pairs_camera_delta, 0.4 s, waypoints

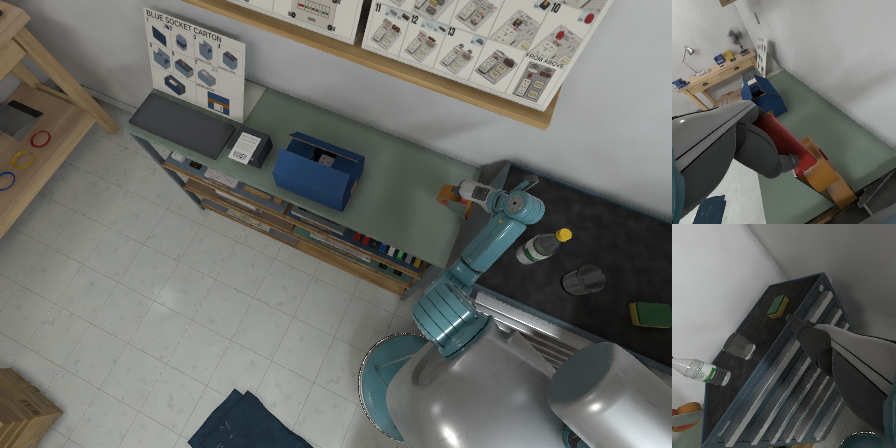R 636 438 922, -33 -79 52, 90 -11 42, 29, tips 55 104 74, 27 143 97, 4 153 102. L 388 -89 1073, 16 3 99, 90 41 -16, 16, tips 14 -30 124, 21 -61 126, 4 -61 125. Base. Camera 2072, -1 -34 -94

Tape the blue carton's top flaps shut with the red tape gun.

R: position x=+0 y=+0 z=+0 grip=-1 thumb thumb_x=+0 thumb_y=+1 thumb_z=+0 index index_x=+0 index_y=+1 index_z=+0 | L: position x=+10 y=-19 z=+3 rotation rx=-4.7 ry=-2.3 rz=+0.9 grip=-15 thumb thumb_x=+4 thumb_y=-27 thumb_z=-10 index index_x=-1 index_y=+22 index_z=-9 middle middle_x=+0 middle_y=+9 middle_z=-3
